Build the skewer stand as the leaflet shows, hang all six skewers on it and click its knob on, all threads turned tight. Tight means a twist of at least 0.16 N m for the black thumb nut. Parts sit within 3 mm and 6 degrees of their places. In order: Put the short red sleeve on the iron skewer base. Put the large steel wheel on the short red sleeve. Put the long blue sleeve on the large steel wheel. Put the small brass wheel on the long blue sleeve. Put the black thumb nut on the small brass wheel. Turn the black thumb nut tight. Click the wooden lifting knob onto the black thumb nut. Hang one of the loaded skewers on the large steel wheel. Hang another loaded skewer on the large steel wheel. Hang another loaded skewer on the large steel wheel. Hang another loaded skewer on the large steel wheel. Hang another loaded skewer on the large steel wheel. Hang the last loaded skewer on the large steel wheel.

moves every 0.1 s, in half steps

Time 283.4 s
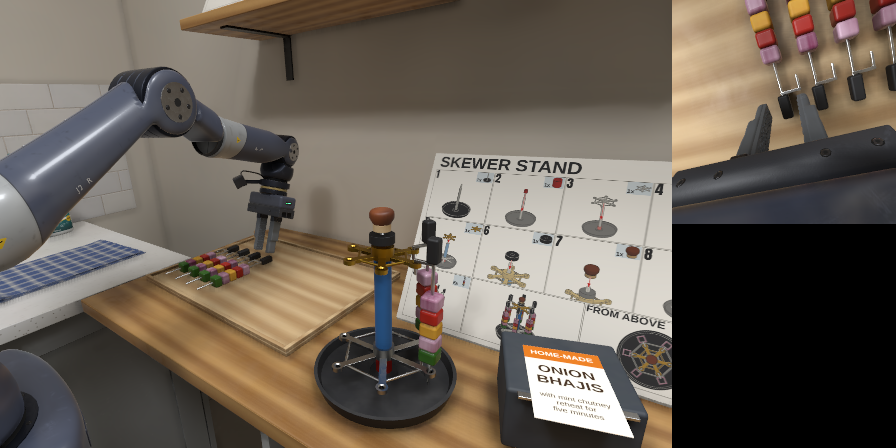C517 R455578457478594474423500564031e433495399

R500498498
hold
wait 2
R503496494
hold
hold
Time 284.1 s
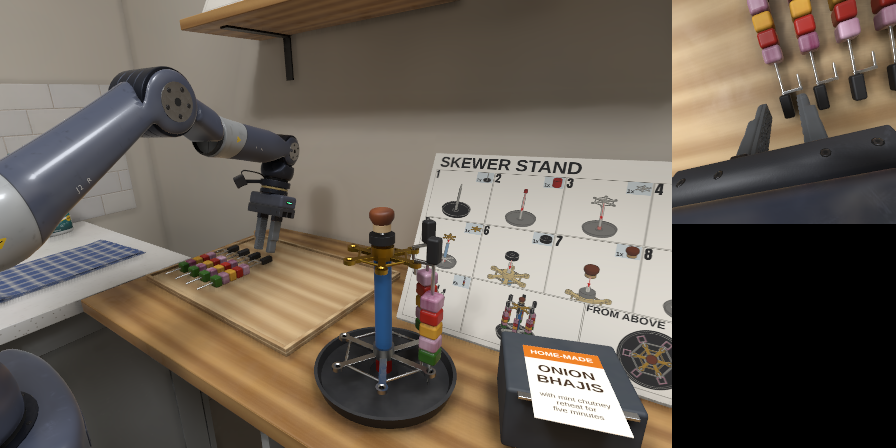C517 R455578457478594474423500564031e434495399

hold
R500504498500500500497
R500510498
R500518498500500500495
R498522498500500500494
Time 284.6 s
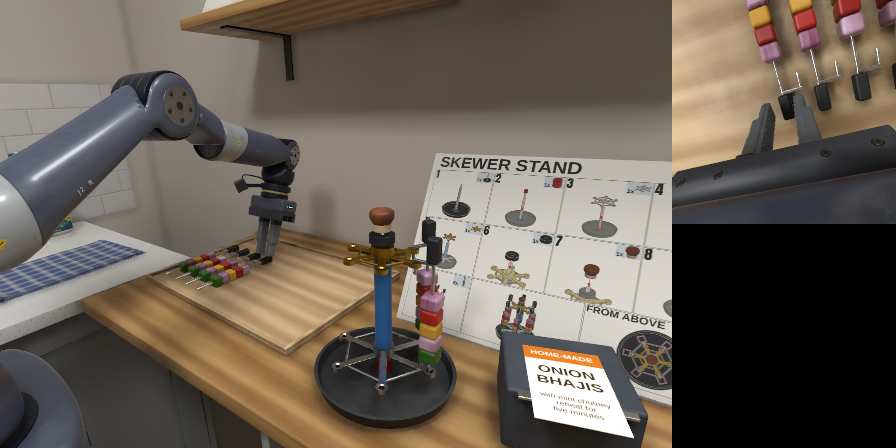C517 R455581457478594473423500564022e434496399

R498524498
R500522498
R500516498
R500508498
hold
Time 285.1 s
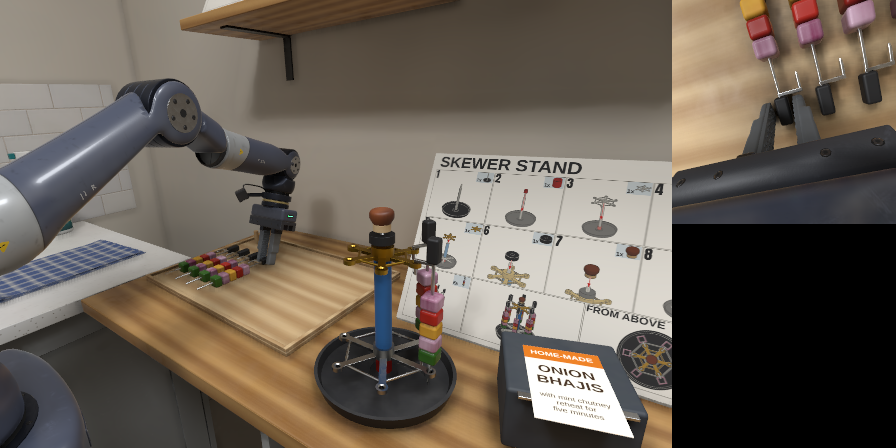C517 R455586457478594473423500564022e434499401

R501500496
R501500496500500500484
hold
R500498498
hold
hold
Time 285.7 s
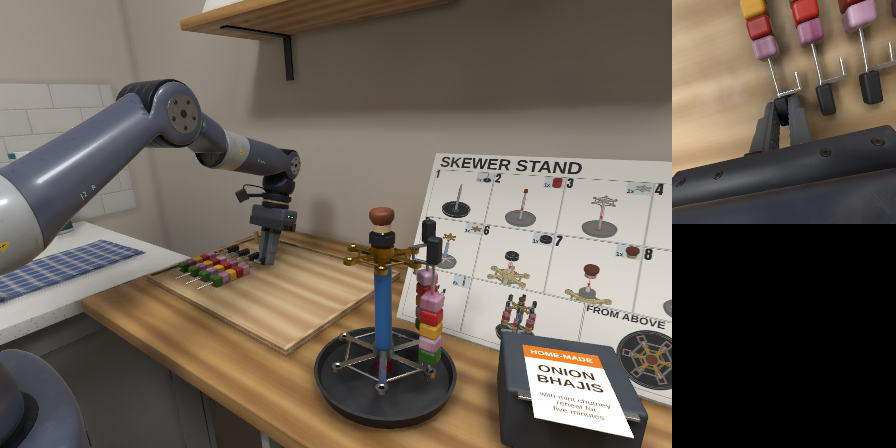C517 R455586457478594473423500564013e434499401

hold
R501492496
R501484494
R504470486
R507458475
R512450453502502498500
